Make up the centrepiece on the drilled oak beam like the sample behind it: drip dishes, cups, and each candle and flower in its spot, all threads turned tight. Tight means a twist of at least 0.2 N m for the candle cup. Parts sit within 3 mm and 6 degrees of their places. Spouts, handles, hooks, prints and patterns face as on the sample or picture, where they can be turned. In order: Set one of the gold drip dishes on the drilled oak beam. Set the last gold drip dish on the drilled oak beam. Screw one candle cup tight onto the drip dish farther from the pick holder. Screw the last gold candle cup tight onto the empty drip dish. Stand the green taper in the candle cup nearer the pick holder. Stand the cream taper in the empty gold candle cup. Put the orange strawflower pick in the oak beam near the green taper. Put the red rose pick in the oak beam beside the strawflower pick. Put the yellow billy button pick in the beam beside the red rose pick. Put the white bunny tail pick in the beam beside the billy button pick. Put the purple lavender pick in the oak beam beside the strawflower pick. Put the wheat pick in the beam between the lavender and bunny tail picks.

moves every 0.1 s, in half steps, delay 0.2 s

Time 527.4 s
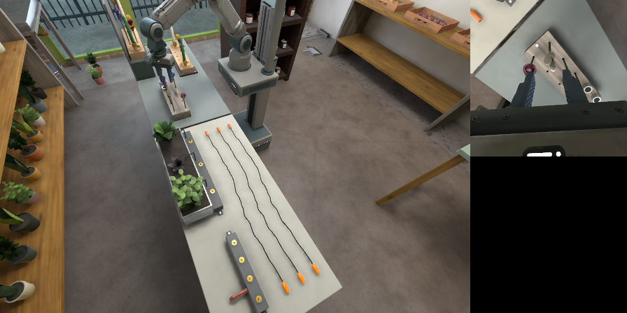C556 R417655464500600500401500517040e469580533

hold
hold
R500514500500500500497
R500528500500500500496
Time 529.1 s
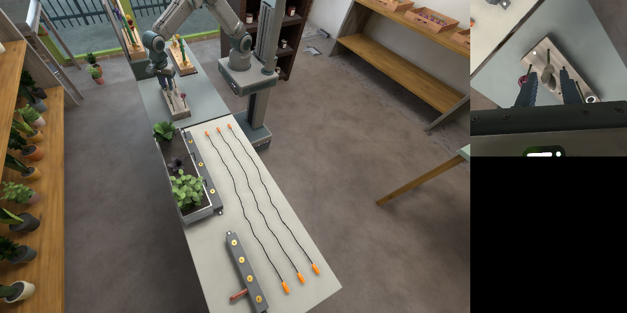C556 R416665463500600500401500517029e467582531

hold
hold
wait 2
R500476500
R500450500
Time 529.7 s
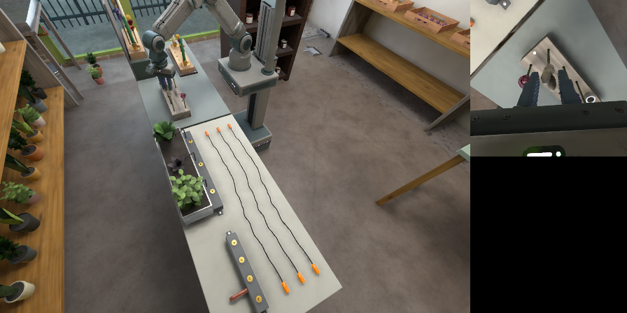C556 R416664463500600500401500517027e467582531

R500432500
R502434504
R506448518
R513464536
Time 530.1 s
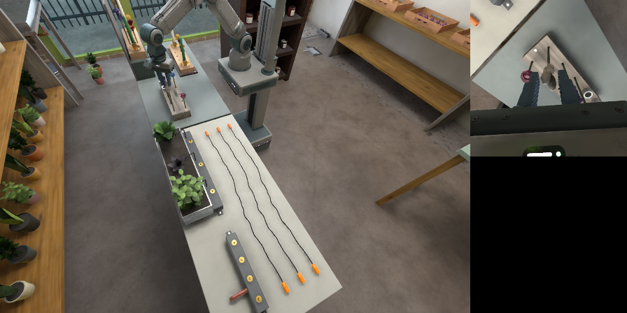C556 R416653463500600500401500517027e469580532

R520478566
R526484591
R528488608
R526490612
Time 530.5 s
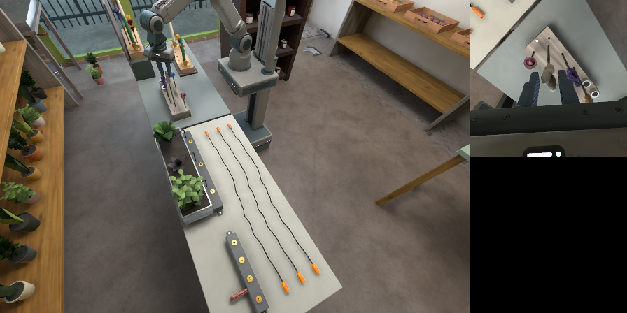C556 R420647475500600500401500517027e476572542

R520494613
R514498612501500498500
R502500611
R491502611
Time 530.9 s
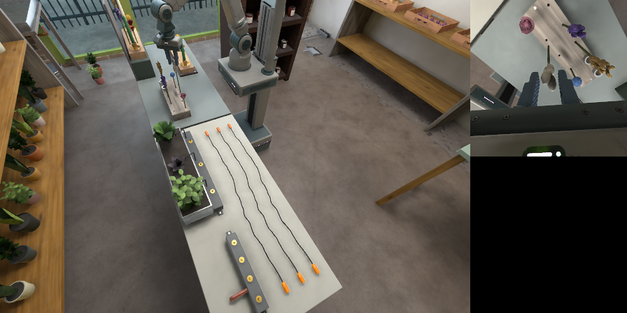C556 R425646495499600500401499517027e487564556

R477504610
R467504608
R455506604
R450508601
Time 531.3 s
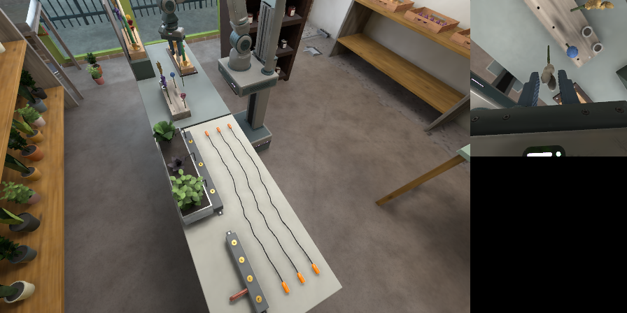C556 R421647521500600500401500517027e493562564

R448508600
R448506600
R452502602500500500500
R457500605
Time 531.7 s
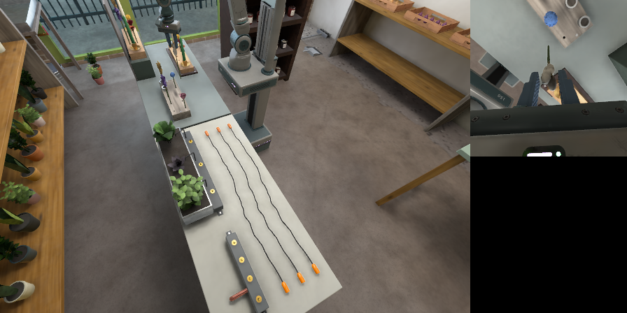C556 R412648539500600500401500517027e491562567

R463500606
R468500607
R471498609
R474496611
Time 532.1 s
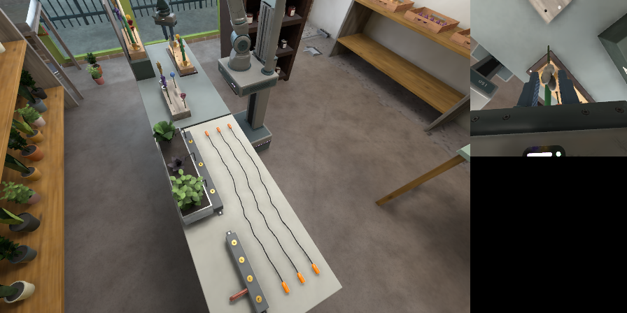C556 R403649563500600499401500517027e487563570

R475496609
R474496608
R473498610
R473498610
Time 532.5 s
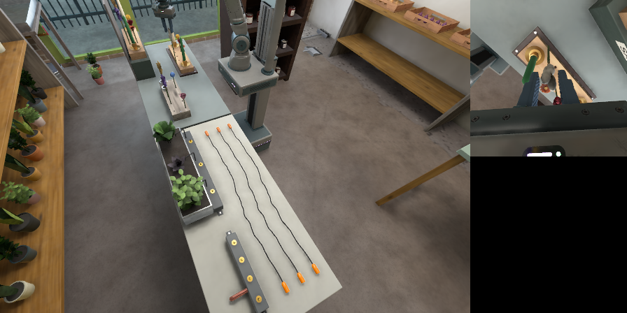C556 R398648586500600500401500517027e482564574

R471500609
R469500605
R467502597
R469502584
